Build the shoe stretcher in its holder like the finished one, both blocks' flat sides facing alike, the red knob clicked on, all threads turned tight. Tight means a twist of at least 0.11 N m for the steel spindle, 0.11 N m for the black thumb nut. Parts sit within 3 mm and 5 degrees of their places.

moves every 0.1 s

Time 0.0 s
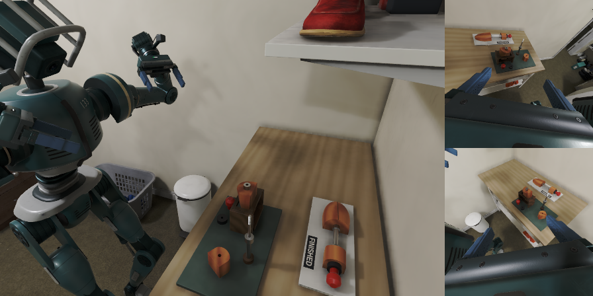C531 R417571374569561538558484420110e364589300 L452571467547556432422491438110e433603545

hold
R500498500 L500498500
R500492500e500492500 L500491500e500491500
R500484500e499483500 L500483500e500484500
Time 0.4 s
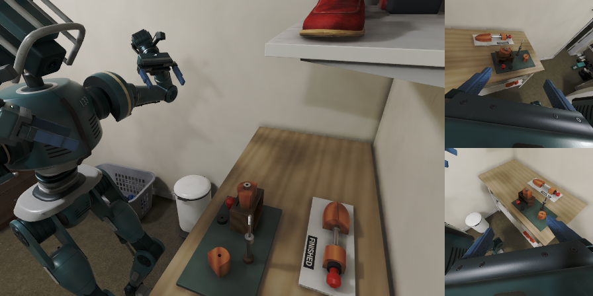C531 R417569374569561538558484420110e364587300 L453567467547556432422491438110e433601545

R500477500e501478500 L500478500e500478500
R500474500e504475501 L500474500e501473501
R500475500e502476500 L500475500e501474501
R500480500e500479500 L500480500e500480500
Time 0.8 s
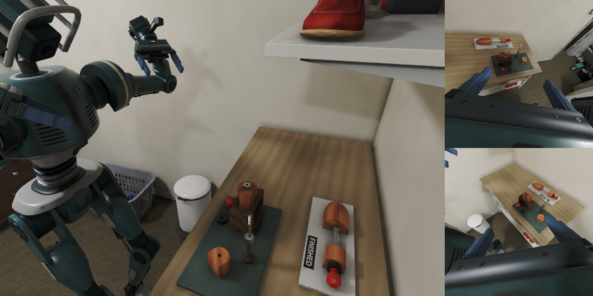C531 R417558374569561538558484420110e365576300 L452557467547556432422491438110e434590546

R500482500e499481500 L500482500e499482500
R500481500e500481500 L500481500e500481500
R500481500e500481500 L500482500e500482500
R500484500e499484500 L500485500e500485499
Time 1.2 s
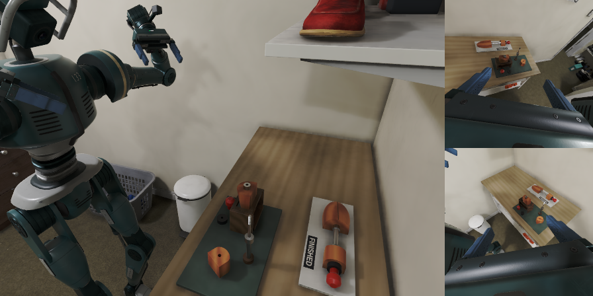C531 R417549374569561538558484420110e365568300 L452549467547556432422491438110e433582546

R500491500e496489499 L500491500e499492498
hold
hold
hold
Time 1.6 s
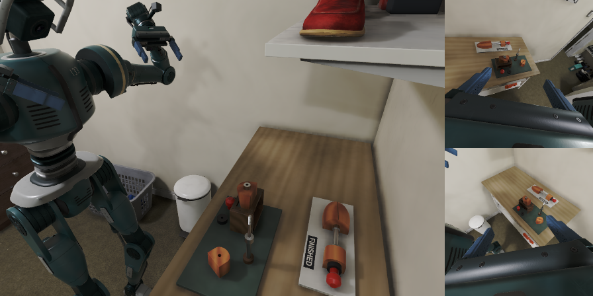C531 R417548374569561538558484420110e364565300 L452547467547556432422491438110e433580545

hold
hold
B501501500
B503505500
B507511500
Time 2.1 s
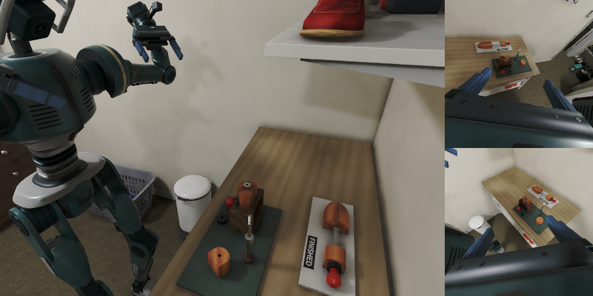C531 R418548375570561539558484420110e365565300 L454547467547556432422491438110e434580546

B511517500
B515523500
B517527500
B519530500
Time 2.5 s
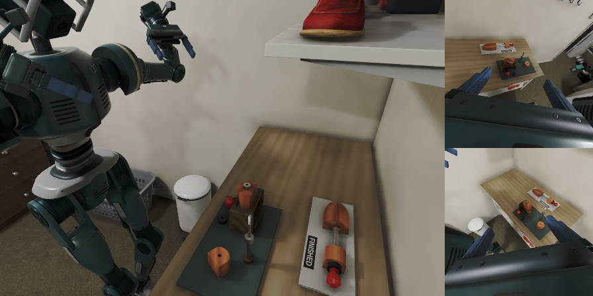C531 R429548382570561538558484420110e374565306 L465547474547556432422491438110e444580552

B521532500
B522534500
B522535500
B522534500
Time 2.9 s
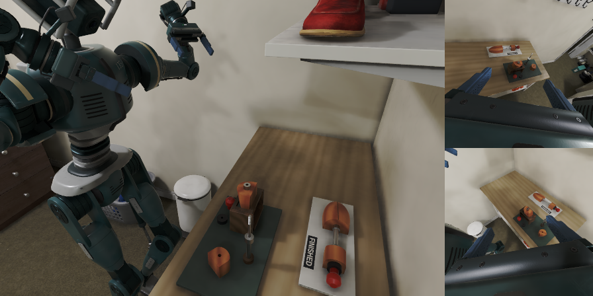C531 R445548391569561538558484420110e390565315 L480547484547556432422491438110e459580561

B521533500
B520531500
B518527500
B515523500
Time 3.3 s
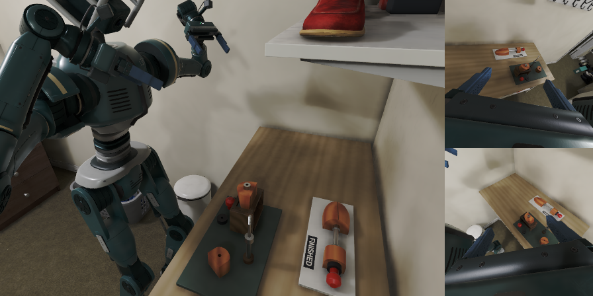C531 R459548399569561538558484420110e404565324 L494547492547556432422491438110e473580569

B511518500
B508513500
B505507500
hold
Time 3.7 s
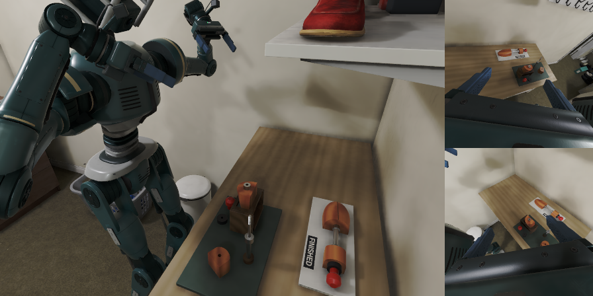C531 R464548403569561538558484420110e410565328 L499547495547556432422491439110e479580573

hold
hold
hold
hold
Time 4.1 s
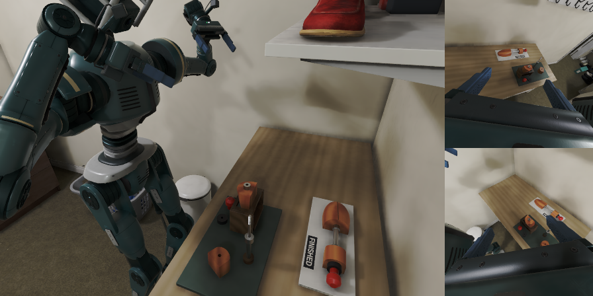C531 R463548402569561538558484420110e410565327 L498547495547556432422491438110e479580573

hold
hold
R505506497495496500460
R512514494488492499460
R519522491482486499460
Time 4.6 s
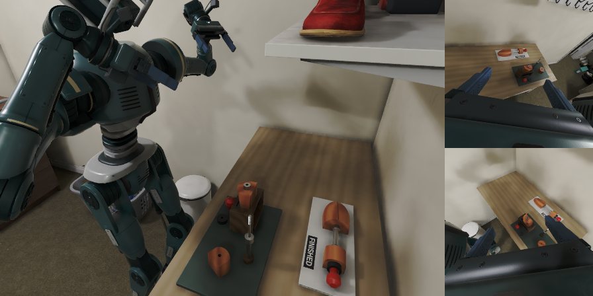C531 R466551401567564537563477425101e411567328 L498547495547556432422491438110e479580573

R524528488476481499460
R528532486473477499460
R530535484472473500460
R531536483472471500467
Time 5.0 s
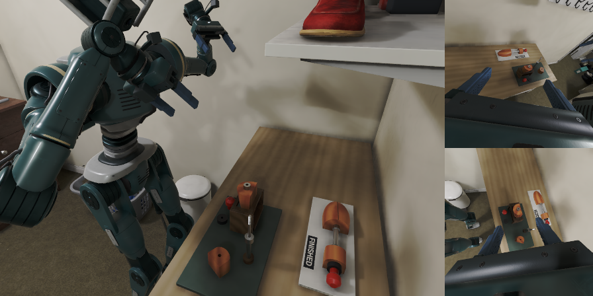C531 R477565394554578531583457465065e418572330 L498547495547556432422491438110e479580573

R531536484474470501500
R531536484475468502500e514499506
R531535483477467503500e513494505
R531534483479467504500
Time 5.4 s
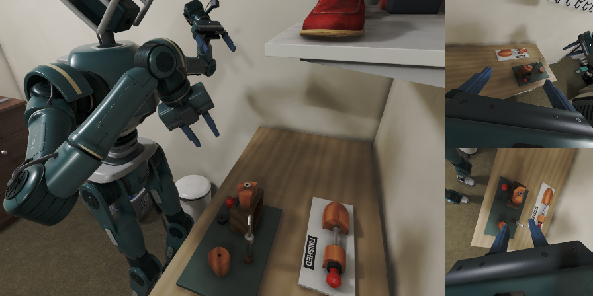C531 R491581386536591521588459525041e424573333 L498547495547556432422491438110e479580573

R531535484480466505500e520493509
R531536483482465506500e522491511
R531536482484464507500e524494514
R530540483486464508500
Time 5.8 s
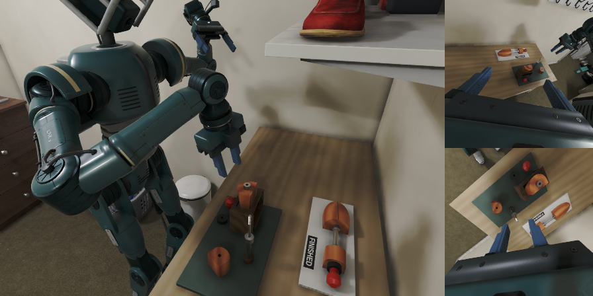C531 R504597378516598510563482575041e435571338 L498547495547556432422491438110e479580573

R528543485488466509500
R523542488491473507500
R517538491495481505500
R509529495497489503500
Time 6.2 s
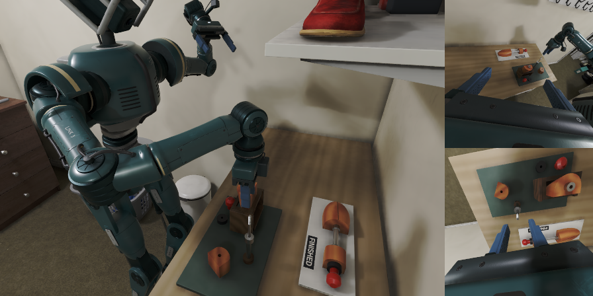C531 R514616372501600501528499596041e444573345 L499547495547556432422491438110e479580573

R504518498
R501509499500499500500
hold
hold
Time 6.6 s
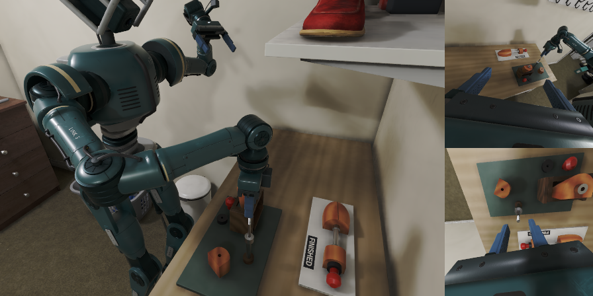C531 R514621371500600500524500597041e445575346 L498547495547556432422491438110e479580573

hold
hold
R500500500
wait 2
R500507500500500500482
R500516499
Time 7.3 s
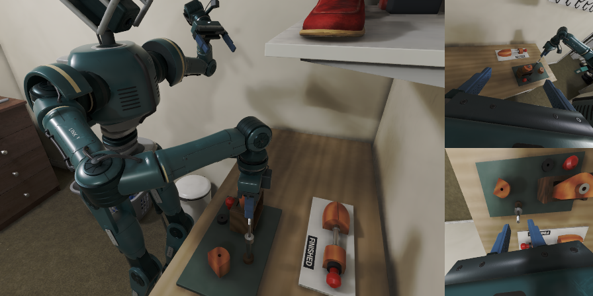C531 R515623371500600500524500597032e444576346 L498547495547556432422491438110e479580573

R500526499499500500500
R500532499
R500533500
R500530500
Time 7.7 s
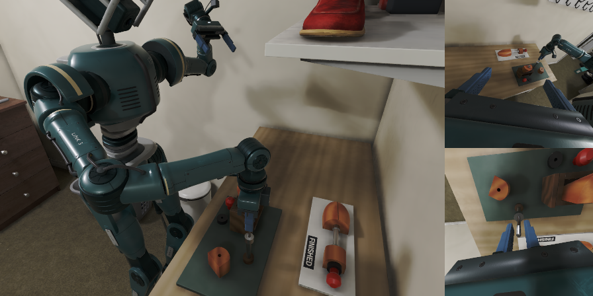C531 R515637371500600500524500597023e444581347 L498547495547556432422491438110e479580573

R500522500
R500513500
R500507500
hold
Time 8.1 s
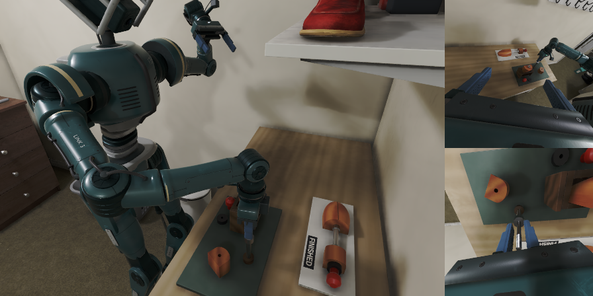C531 R514642371500600500524500597023e443584348 L498547495547556432422491438110e479580573

hold
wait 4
R500500500500500499478
hold
hold
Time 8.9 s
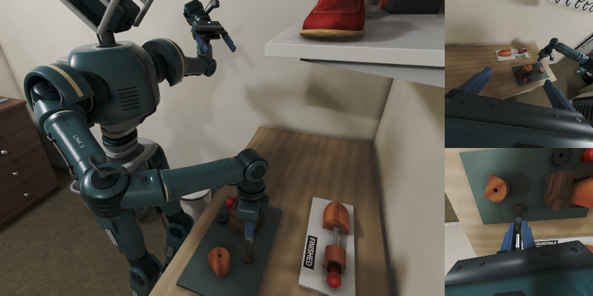C531 R515642371501600499524500597008e443584348 L498547495547556432422491438110e479580573

hold
hold
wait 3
R500493500
R500485501
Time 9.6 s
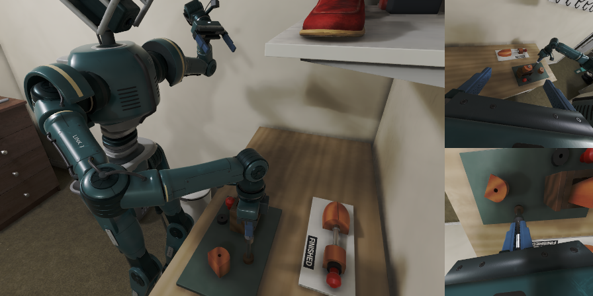C531 R514641371501600500524500597008e443584347 L499547495547556432422491438110e479580573

R500476504500499500500
R500470508500497500500
R500463515500495500500
R499458523500494500500
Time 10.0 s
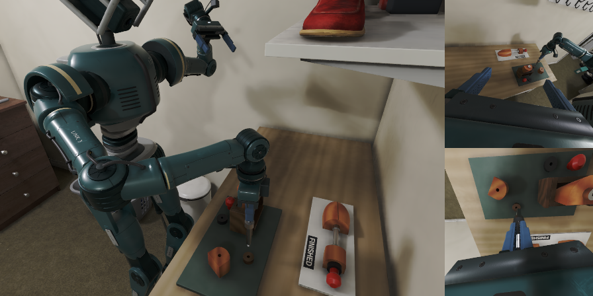C531 R515628375501600499520500598008e445578347 L499547495547556432422491438110e479580573

R499458530500492500500e513486509
R500461535500490500500e515487513
R499465538500489500500e516477513
R499468540500489500500e517473515
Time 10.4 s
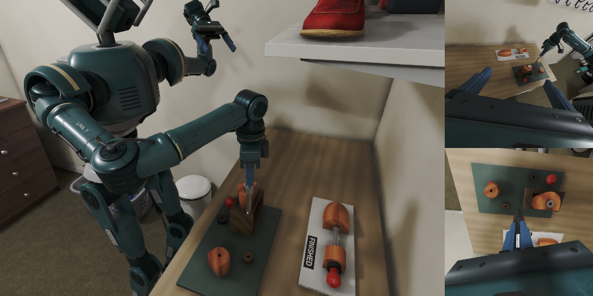C531 R515611389501600499506501600008e452570351 L499547495547556432422491438110e479580573

R499471541500489499500e516473517
R499476540500489499500e515476518
R499484534500490500500
R499492526500492500500
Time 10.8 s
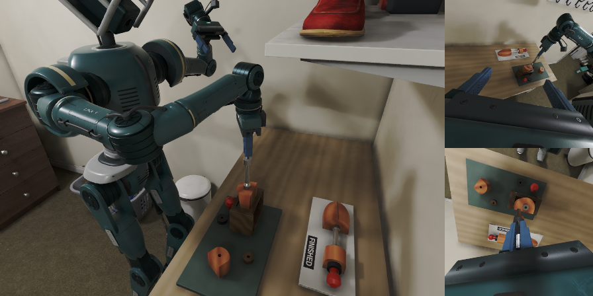C531 R515601406502600499489501599008e459560359 L498547495547556432422491438110e479580573

R500499516
R500506507500498500500
R500506503
R500503501
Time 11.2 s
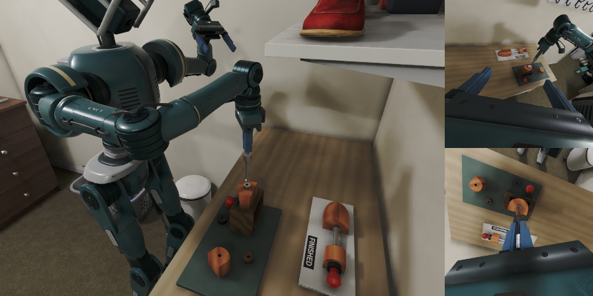C531 R516602411502600499485501599008e460561362 L499547495547556432422491438110e479579573

hold
hold
hold
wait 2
R501503500
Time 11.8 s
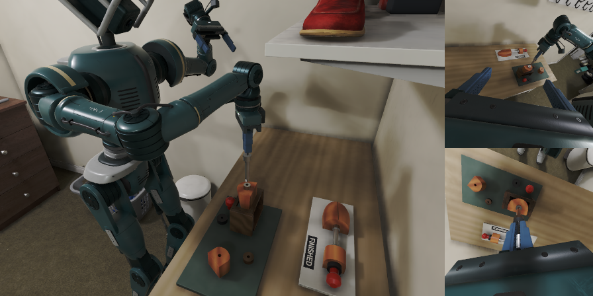C531 R516602411502600499485501599008e460561362 L498547495547556432422491438110e479580573

R501507499501500500500
R501509499
R500509499
R500508500
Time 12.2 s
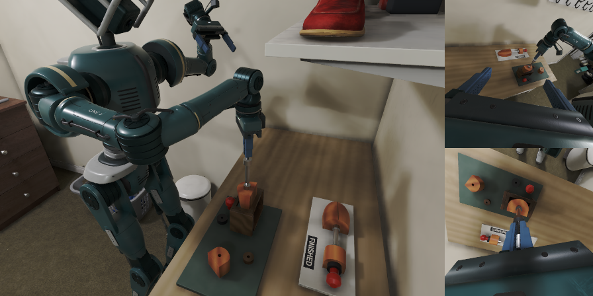C531 R516606411502600500485500599008e460563361 L499547495547556432422491438110e479580573

R500506500
R500504500
R500501500
hold
hold
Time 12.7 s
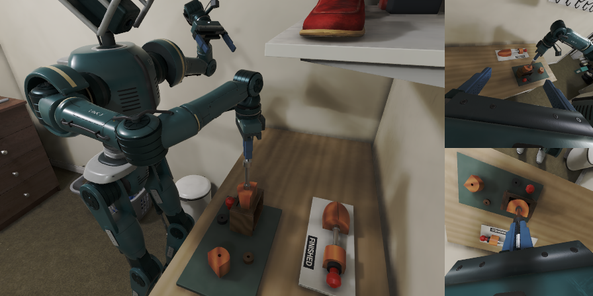C531 R516607411502600500485500599008e460564361 L498547495547556432422491438110e479580573

R500501500500503500500
R500501500500509500500
R500501500501525500500
R500501500501543500500
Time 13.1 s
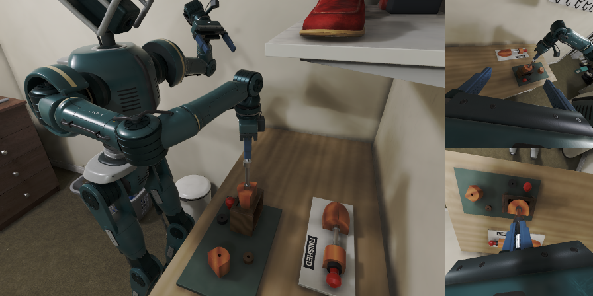C531 R516607411502600500513500599008e460564361 L498547495547556432422491438110e479580573

R500501500501551500500
R501501501502552500500
R501501501502552500500
R500501501502551499500
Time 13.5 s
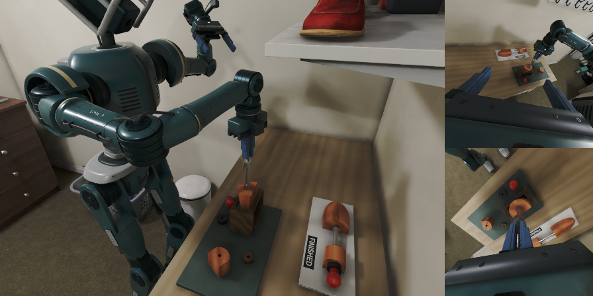C531 R516607411502600499580499560008e460564362 L498547495547556432422491438110e479580573

R500501500502551499500e499508500
R501501500502552499500
R501501501502552499500
R501501501502552499500
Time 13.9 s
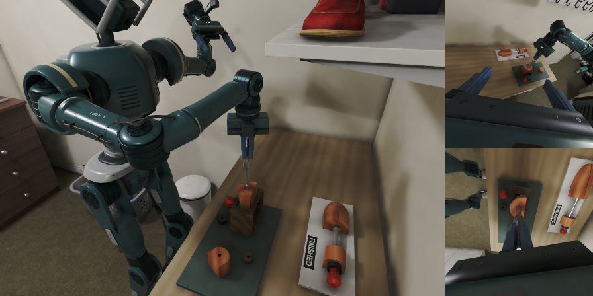C531 R516607411501600499599498485008e460567362 L498547495547556432422491438110e479580573

R501501501503552499500
R501501500503552498500e499495496
R501501500502552498500
R501500500501552499500
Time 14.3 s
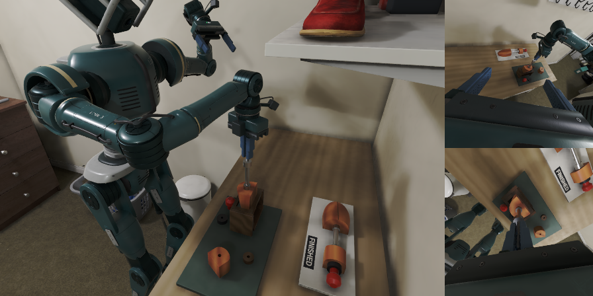C531 R516608411502600500559499419008e460566362 L498547495547556432422491438110e479580573

R502500500501552499500
R501500500502552499500
R501500500502552499500
R501500500501552499500
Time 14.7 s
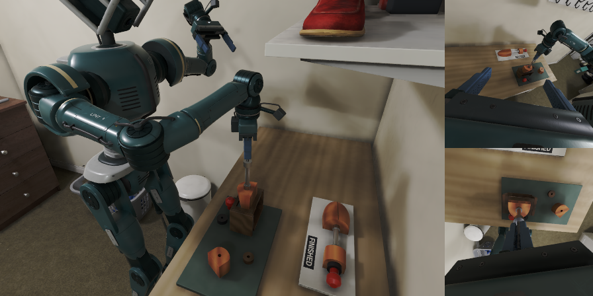C531 R516608411502600500483500401008e460567362 L498547495547556432422491438110e479580573

R501500500501552499500
R500500500502552499500e499494497
R500500500502552499500
R501500500502552499500
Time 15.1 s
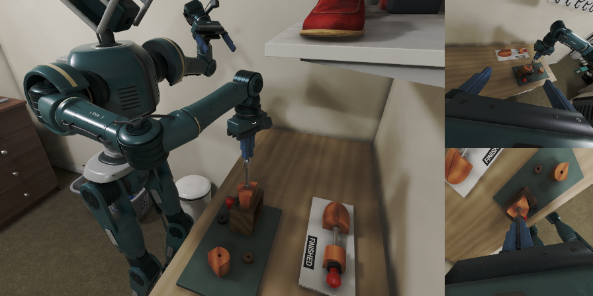C531 R516608411502600500418501443008e460566362 L498547495547556432422491438110e479580573

R501500501502552499500
R501500501502552499500
R501500501502552499500
R501500500502549499500
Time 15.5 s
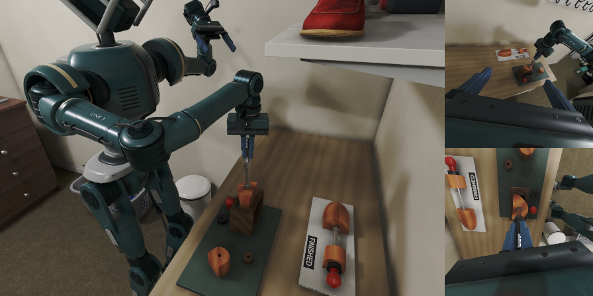C531 R516608411501600499402501519008e460568362 L498547495547556432422491438110e479580573

R501500500502530499500
R501500500501510499500
hold
hold
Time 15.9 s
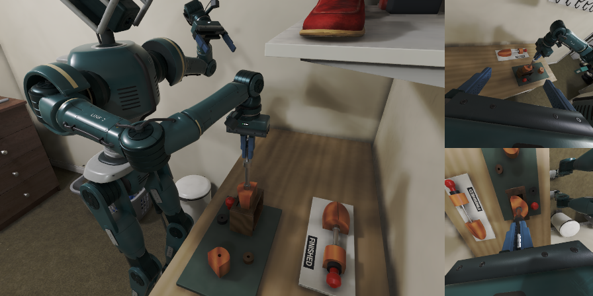C531 R516608411501600500407501536008e460568363 L498547495547556432422491438110e479580573

R501500500500497498512
R501500500500491498500
R500501500500473499500
R500500500499455500500
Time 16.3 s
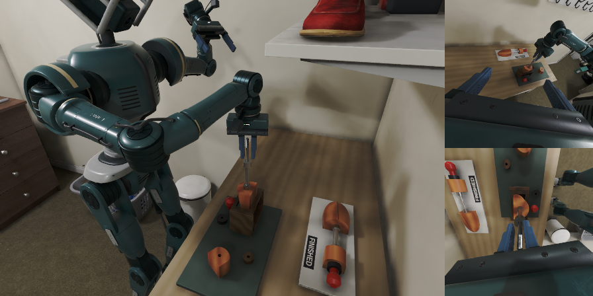C531 R516608411503600500400503507020e460568362 L498547495547556432422491438110e479580573

R500500500499447500500
R500500500499446500500
R500500500498445500500
R500500500498445500500
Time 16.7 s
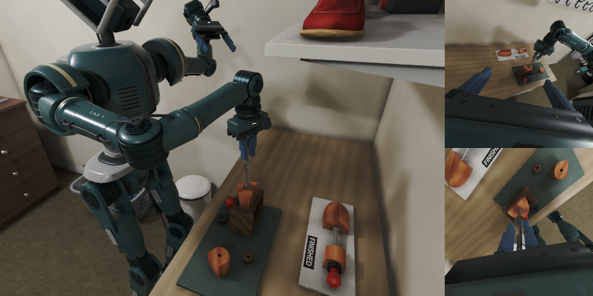C531 R516608411502600500428501431020e460566362 L498547495547556432422491438110e479580573

R500500501499445500500
R500500500499446500500
R500500500499446500500
R500500500499446500500
